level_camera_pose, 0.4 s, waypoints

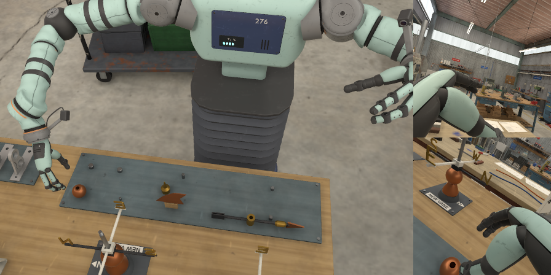R -385 885 555, 33 94 -4, -5 -2 -100, 52, tips 13 7 104, 21 72 106, 5 72 105. L 236 432 407, -93 29 -20, -7 42 90, 81, tips 13 10 103, 18 -89 104, 3 -89 105. Base. Camera 997, 0 79 61, 100 0 0
R404721389533594496495498400052t500500500i500500500m500500500 L559608352407529480493542590081t500500500i500500500m500500500 B500500500

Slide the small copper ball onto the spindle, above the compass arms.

R400730395544588480460500408052t500501500 L559608352407529479493542591081
